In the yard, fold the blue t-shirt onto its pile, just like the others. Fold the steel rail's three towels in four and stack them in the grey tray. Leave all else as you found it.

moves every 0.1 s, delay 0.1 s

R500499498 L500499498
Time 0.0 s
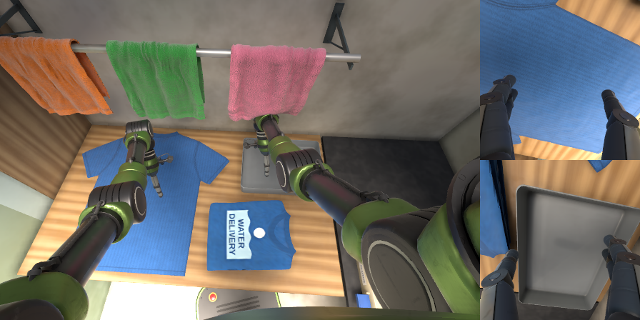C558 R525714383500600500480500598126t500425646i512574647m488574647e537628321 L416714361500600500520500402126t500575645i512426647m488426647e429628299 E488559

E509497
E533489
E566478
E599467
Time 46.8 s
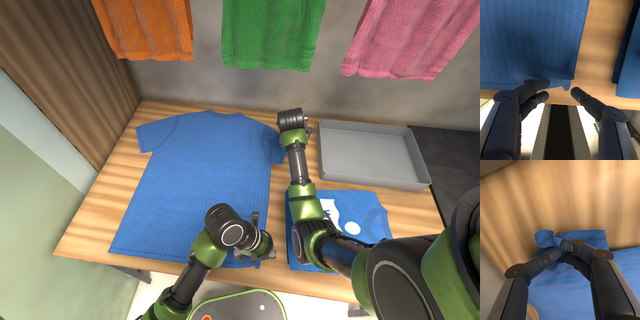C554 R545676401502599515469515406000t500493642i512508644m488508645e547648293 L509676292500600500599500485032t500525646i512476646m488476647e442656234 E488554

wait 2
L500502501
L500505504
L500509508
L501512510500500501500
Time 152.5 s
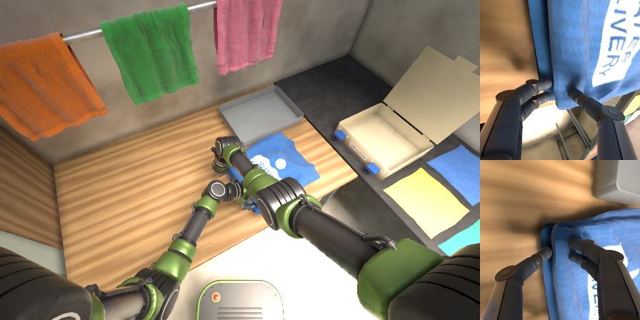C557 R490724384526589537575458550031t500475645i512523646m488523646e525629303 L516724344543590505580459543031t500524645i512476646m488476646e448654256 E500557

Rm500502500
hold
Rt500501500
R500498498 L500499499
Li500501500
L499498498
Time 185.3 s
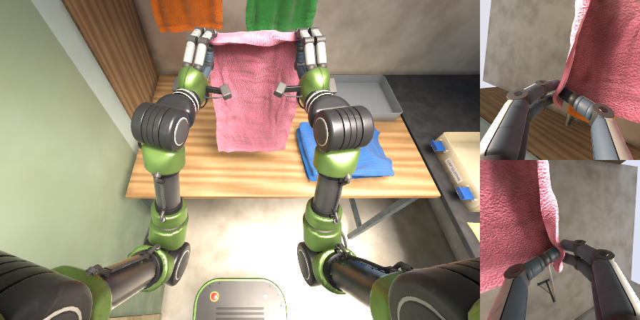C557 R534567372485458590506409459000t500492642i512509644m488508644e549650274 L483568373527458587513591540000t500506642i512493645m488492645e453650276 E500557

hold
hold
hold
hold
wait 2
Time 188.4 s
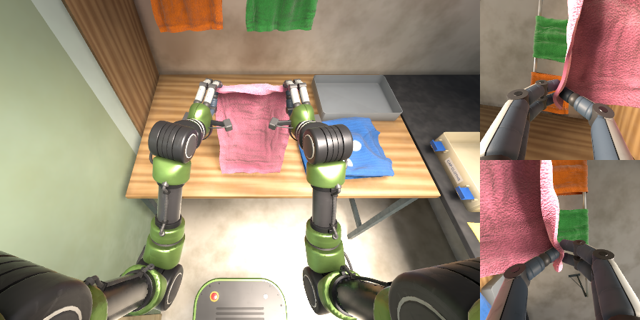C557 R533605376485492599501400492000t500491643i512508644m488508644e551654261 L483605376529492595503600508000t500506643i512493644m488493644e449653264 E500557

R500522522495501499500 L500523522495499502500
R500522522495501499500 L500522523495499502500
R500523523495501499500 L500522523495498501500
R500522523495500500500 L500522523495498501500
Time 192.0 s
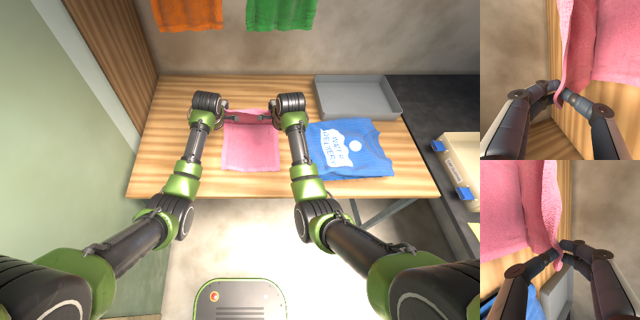C557 R534669418490552585494414551000t500491644i512507644m488507644e548640295 L484669418519552583488586450000t500507643i512493644m488493644e456638298 E500557

R500518471496499499500 L499518471495501501500
R500519471495499499500 L499519472495501501500
R500519473495499499500 L500519473495501501500
R500521474494500499500 L500520473495501501500
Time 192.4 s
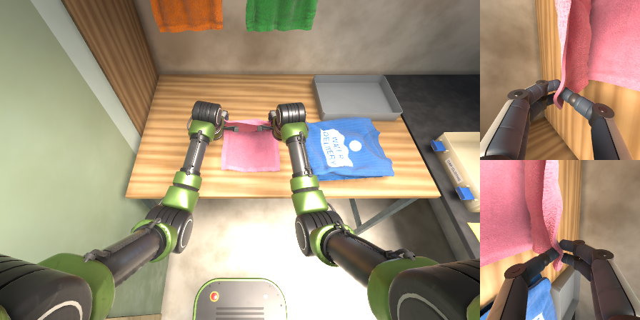C557 R534675409490556582493417556000t500491644i512507644m488507644e549644289 L484675409520556580487583445000t500507643i512493644m488493644e455642292 E500557

R500521474494500499500 L500521474495501501500
R500522474494500499500 L500522474494501501500
R500522474494499499500 L500522475494501502500
R500522475494499499500 L500522475494501502500
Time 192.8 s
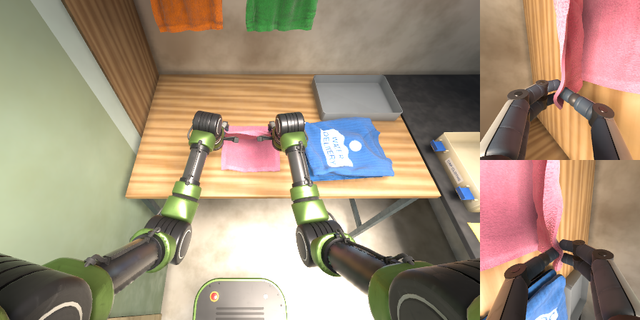C557 R534682401490561578492421561000t500491644i512507644m488507644e549647283 L484682401520561577485579441000t500507643i512493644m488493644e454645286 E500557

R500522475494499499500 L500523475494501502500
R500523476494499500500 L500523475494501501500
R500523475494499500500 L500523476494501501500
R500522476494500499500 L500522476495501501500
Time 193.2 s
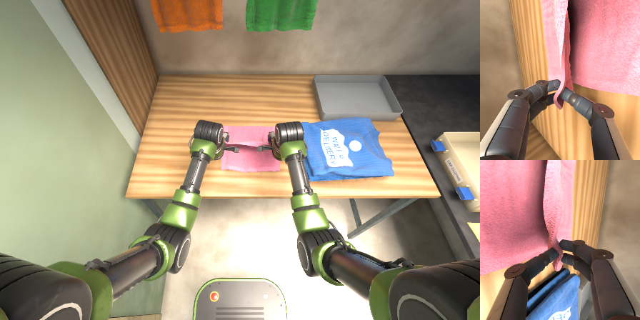C557 R534690393490566574491425566000t500491644i512507644m488507644e549649279 L484690394519567572483575436000t500507643i512493644m488493644e453647282 E500557

R500519479495500499500 L500519480495501501500
R500515483496500499500 L500515483496501501500
R500509490 L500509490
L500504494
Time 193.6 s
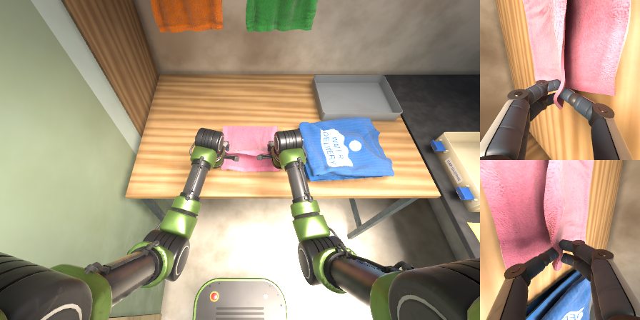C557 R534696387490570570490429570000t500491644i512507644m488507643e550650275 L484696387519570568481571432000t500507643i512493644m488493644e453649278 E500557

hold
R500500498
hold
hold
hold
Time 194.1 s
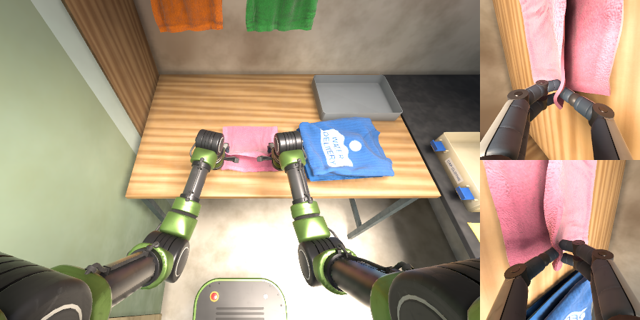C557 R534697386490571570490429570000t500491644i512507644m488507643e550650274 L484697387519571568481570432000t500507643i512493644m488493644e453649278 E500557

R501502494498500500500 L500502495499501501500
R503505490497500500500 L501505491497501501500
R505508485496500499500 L502508486496501501500
R506509482495501499500 L503510484495501501500
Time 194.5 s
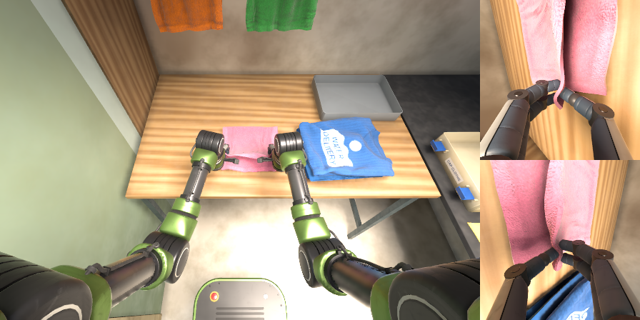C557 R534698384490572568490431572000t500491644i512507644m488507643e550651273 L484698385519572566480569431000t500507643i512493644m488493644e453649277 E500557

R506509481495501499500 L503510483495501501500
R506509482495501499500 L502509484495502501500
R505509484 L502508486496502501500
R505508486496500500500 L501507489497501501500m500512495
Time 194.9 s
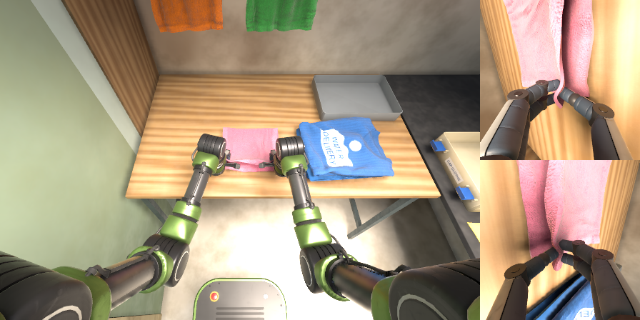C557 R536701379492576565490435575000t500491644i512507644m488507643e550651271 L485701380519576562478565427000t500507643i512493644m488493644e453650276 E500557

R503505490t500511494i500494498m500495498 L501505492t500491495i500506497m500506497
Rt500498499i500505501m500506501 L500502494t500504501i500495501m500495501
R501500497t500488502i500513503m500513503 Lt500514502i500487502m500487502
Rt500487502i500514502m500514503 Lt500516503i500486502m500486502
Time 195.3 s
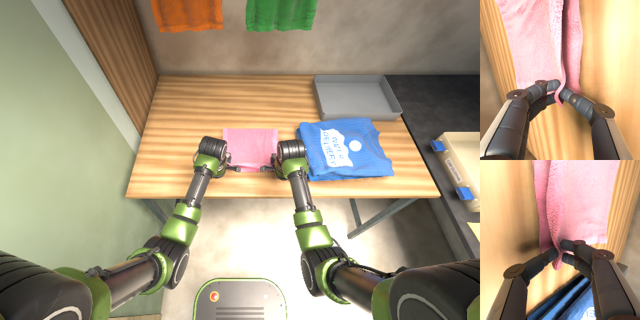C557 R537703376492578562490437577003t500489643i512510645m488510644e551652269 L485703378519577560477563426000t500508643i512491645m488491645e453650275 E500557

Rt500489502 Lm500489502
Rt500496501i500504501m500504501 Lt500505501m500495501
Rt500499500i500501500 Li500499500m500499500
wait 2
R500499498
L500499498
hold
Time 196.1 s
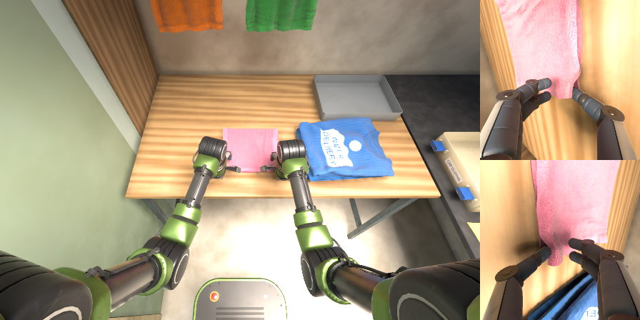C557 R537703376491578562490437577026t500478645i512521647m488521647e551652269 L485703377519577560477563426026t500522646i512479647m488479646e453650274 E500557

R500498498
L500499498
R500498498
R500499497 L499499497
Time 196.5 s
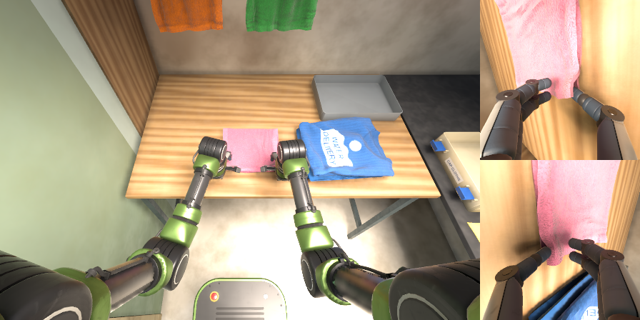C557 R537703375491578562490437577026t500478645i512521647m488521647e551652268 L485703377519577560477563426026t500522646i512479647m488479646e452650274 E500557

R500499494501500500500 L499498494501501500500
R499497490502500500500 L499497490
R499495486 L500494486502501500500
R499491483t500496500i500504500m500504500 L500491483t500504500i500496500m500495500
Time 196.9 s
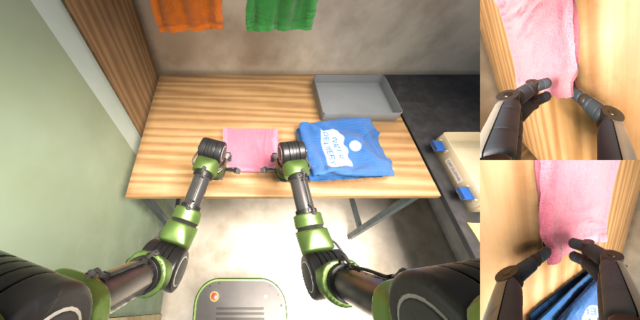C557 R537703374492577563490437577026t500478645i512521647m488521647e551653266 L485703376519577561477564426026t500522646i512479647m488479646e452651272 E500557

R500486483t500491500i500509500m500509500 L500486483501501500500t500509500i500491500m500491500
R500480485 L500481485
R500476489 L500476489
R500474493 L500474493
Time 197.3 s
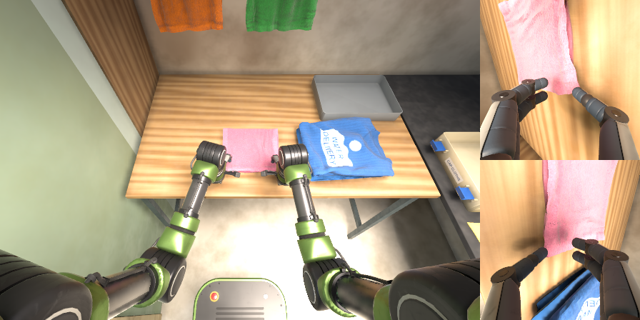C557 R537699369492577564490436576040t500471645i512528647m488528647e552654262 L485699371520576561476565427040t500529646i512472647m488472646e451652268 E500557

R500479496 L500479496
hold
hold
hold
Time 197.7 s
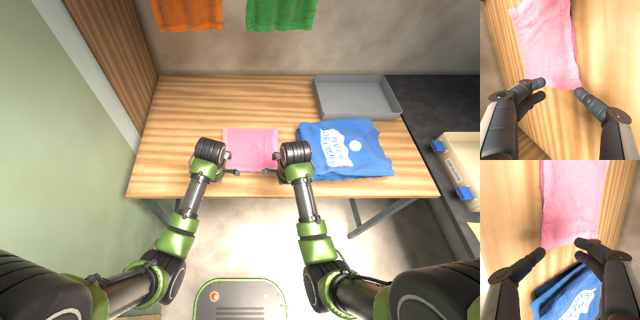C557 R537692367491577564490436576044t500469645i512530647m488530647e552654261 L485692369520576561476565428044t500531646i512470647m488470646e451652267 E500557

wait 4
R499500500
hold
hold
R499499499
hold
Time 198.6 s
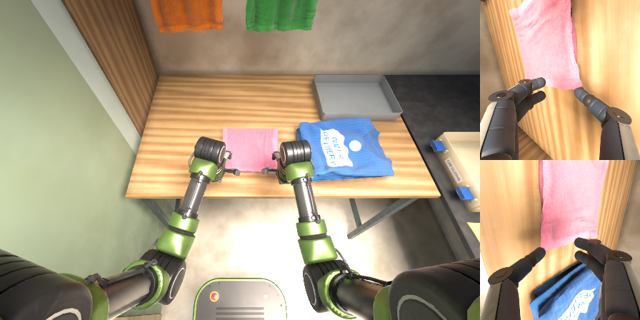C557 R537692368491577564490436576044t500469645i512530647m488530647e552654261 L485692369520576561476565428044t500531646i512470647m488470646e451652267 E500557

hold
R499501500501503501500 L501499498500497498500
R498503502501507503500 L503498496500493497500
R496505503501513505500 L505497493501486494500
R494506505500517507500 L506497490501481493500
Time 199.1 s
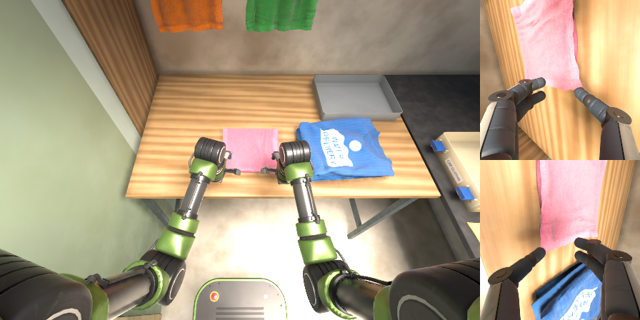C557 R536693368493576564494435576044t500469645i512530647m488530647e552654261 L486692369519576562480565427044t500531646i512470647m488470646e451653267 E500557

R493507506500520509500 L506498489500478491500
R493507506499521509500 L506498488499477491500
R493505505499522510500 L505499488498477490500
R493504504498522509500 L503500487498477490500
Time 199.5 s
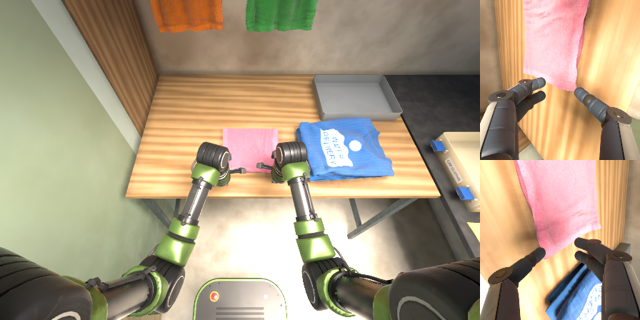C557 R534695370500576565517436575044t500469645i512530647m488530647e551653263 L487691366510575566504566425044t500531646i512470647m488470646e450653264 E500557

R493501503498522510500 L502501485497477490500
R492500502497522510500 L502501484497477490500
R491498501496521510500 L501502483496477490500
R491496500495521510500 L500503482495477490500
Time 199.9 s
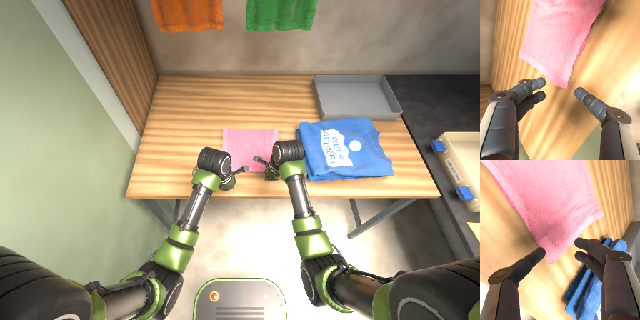C557 R532696372508578562542441569044t500469645i512530647m488530647e550653264 L488691361501576565531561427044t500531646i512470647m488470646e449654260 E500557

R491494499495521509500 L499503481494477490500
R491493498495521509500 L499503479493478490500
R490492496494521510500 L499503477492478490500
R489491495493521510500 L499503476492478490500
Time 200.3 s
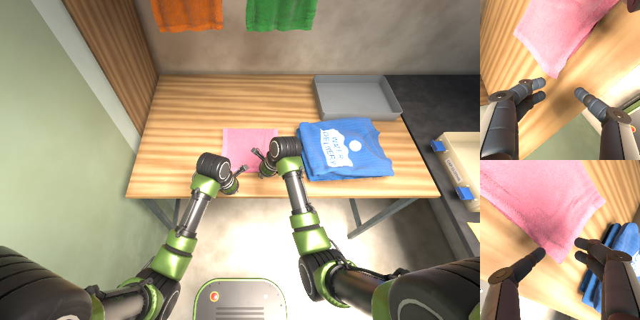C557 R530694371513583555563450560044t500469645i512530647m488530647e550652267 L487693355494581559555552434044t500531646i512470647m488470646e448654256 E500557

R488491494492521510500 L500503476491478490500
R487491493492520510500 L501503475490479491500
R486492493491520510500 L503502474490479491500
R485493492491520510500 L505501473489479491500
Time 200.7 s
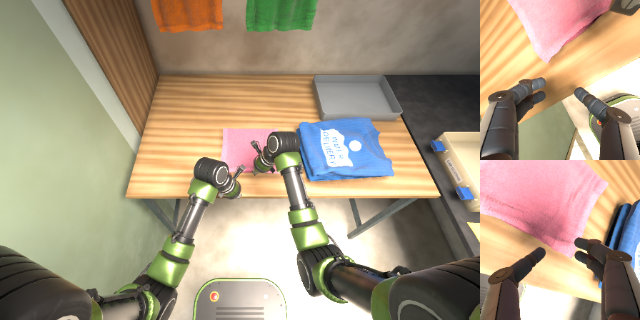C557 R526692369515588544580463547044t500469645i512530647m488530647e549652270 L487694348490587548574539446044t500531646i512470647m488470646e446655253 E500557

R484495491490520509500 L507500472489479490500
R483497490489519509500 L508499472488480490500
R483498489489519509500 L510499470487480491500
R482499489489519510500 L512499469487481491500
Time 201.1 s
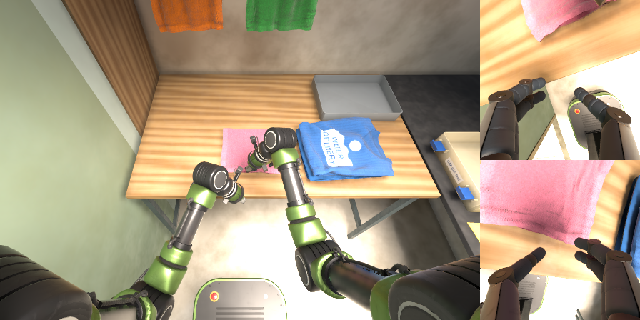C557 R521690367514594530592476531044t500469645i512530647m488530647e548651272 L489694338490593534589524461044t500531646i512470647m488470646e445655249 E500557

R481502489488519510500 L515499469486481491500
R480504488487518510500 L516499469486481491500
R479506488487518510500 L518499468485481491500
R479507488487517509500 L518499469485482492500
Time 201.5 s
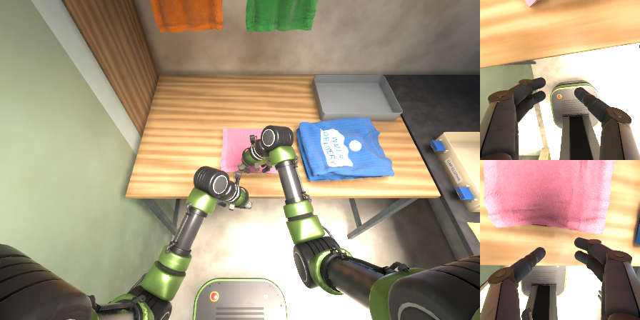C557 R514691363508599515599490513044t500469645i512530647m488530647e547650274 L494694328493598517597511478044t500531646i512470647m488470646e444655247 E500557

R481506489488515508500 L517499473487485493500
R485505491491511506500 L514499478489488494500
R490503494494507504500 L509499486
L504499492496496498500
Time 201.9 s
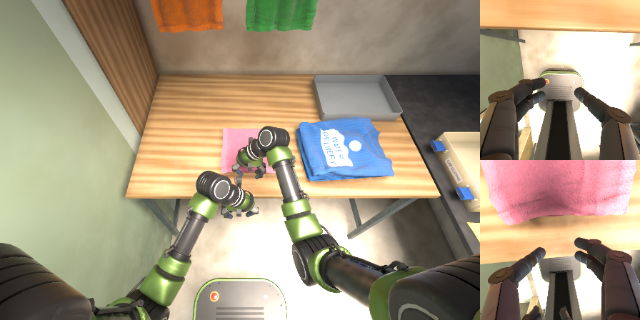C557 R508694360501600502600499498044t500469645i512530647m488530647e546650275 L499694320499600502600501494044t500531646i512470647m488470646e443655245 E500557

hold
hold
L500500499
hold
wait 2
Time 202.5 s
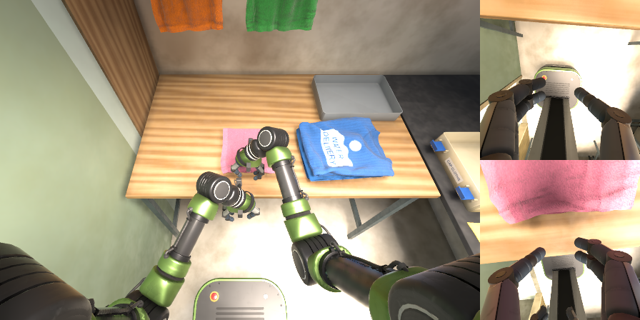C557 R507694359500600500600500496044t500469645i512530647m488530647e546650275 L500694318500600500600500496044t500531646i512470647m488470646e443655244 E500557

B505499500
B515497501
B526495502
B536494503
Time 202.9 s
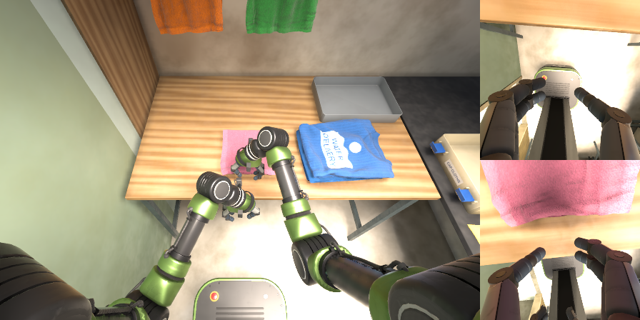C557 R508693360500600500600500496044t500469645i512530647m488530647e546650276 L500694320500600501600500496044t500531646i512470647m488470646e443655245 E500557

B544492504
B550491504
B554490504
B556490504
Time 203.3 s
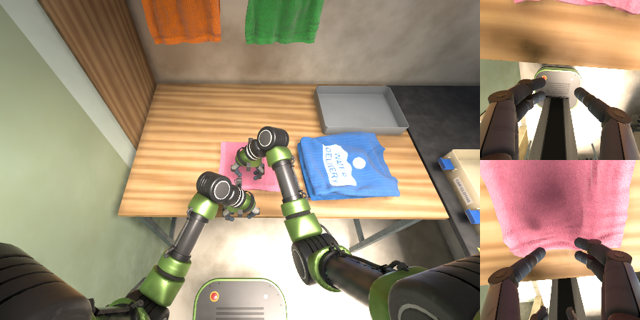C557 R507694359500600500600500496044t500469645i512530647m488530647e546650273 L500694319500600500600500496044t500531646i512470647m488470646e442655242 E500557

B556489505
B554490504
B551491504
B544492503
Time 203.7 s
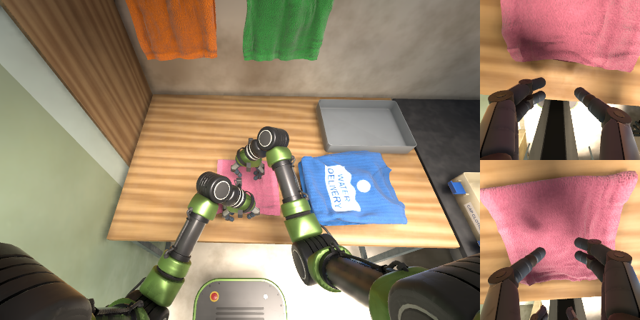C557 R507694359500600500600500496044t500469645i512530647m488530647e546650272 L500694318500600500600500496044t500531646i512470647m488470646e442655241 E500557

B536493503
B527495502
B517497502
hold
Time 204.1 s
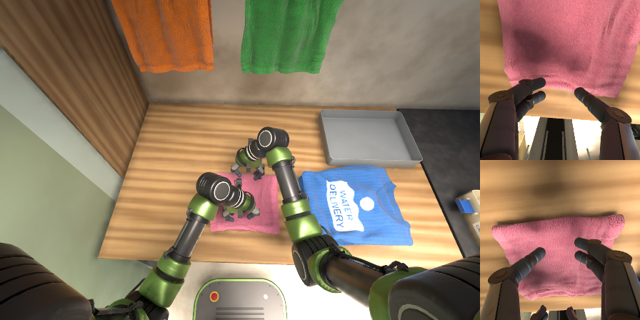C557 R507694358500600500600500496044t500469645i512530647m488530647e546650273 L500694317500600500600500496044t500531646i512470647m488470646e442655242 E500557

hold
R499499498 L500500498 B500500500
R498506499 L501506499
R497515501 L504514501
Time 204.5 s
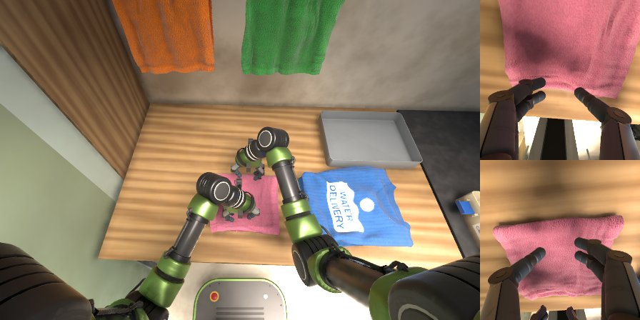C557 R507694359500600500600500496044t500469645i512530647m488530647e546650276 L500694319500600500600500496044t500531646i512470647m488470646e443655245 E500557

R495522501 L505521500
R494524498 L506524498
R493523497 L506524496
R494522496 L506522496
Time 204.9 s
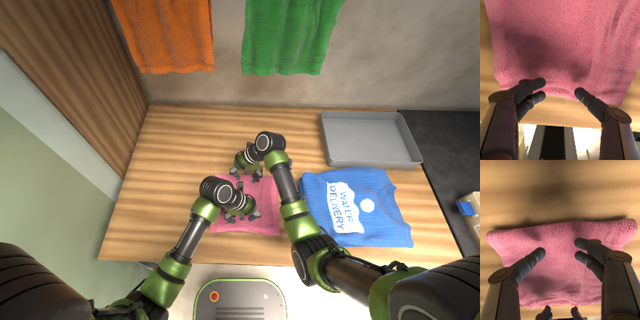C557 R506701359500600500600500496044t500469645i512530647m488530647e546650275 L501701318500600500600500496044t500531646i512470647m488470646e442655243 E500557

R496519498 L504519498
R498516499 L502516499
R499511500 L501512500
R500507500 L500508499
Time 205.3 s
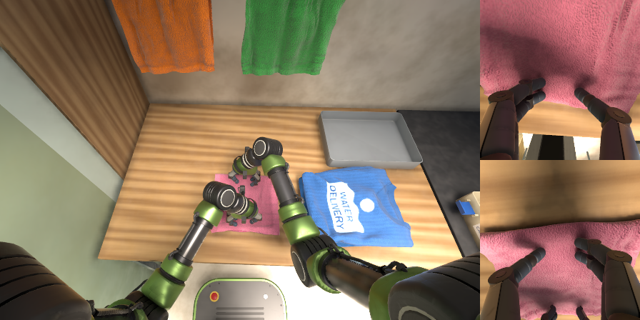C557 R505707359500600500600500496044t500469645i512530647m488530647e546650275 L503707318500600500600500496044t500531646i512470647m488470646e442655244 E500557

R500504499 L500504499
hold
hold
Lt500499500
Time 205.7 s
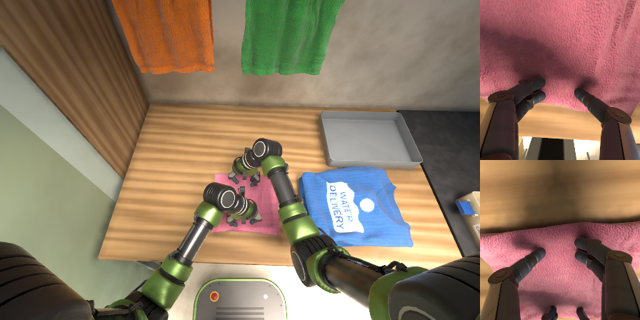C557 R504708359500600500600500496044t500469645i512530646m488530647e546650275 L503708318500600500600500496044t500531646i512470646m488471646e442655244 E500557

Rt500504499i500497499m500496499 Lt500496499i500503500m500502500
Rt500508498i500494499m500493499 Lt500492498i500506499m500505499
Rt500511497i500492498m500491498 Lt500491498i500507499m500507499
Rt500511497i500491498m500491498 Lt500491498i500508499m500508499
Rt500510497i500491498m500491498 Lt500491498i500508499m500508499
Rt500508499i500493499m500493499 Lt500492498i500508499m500508499
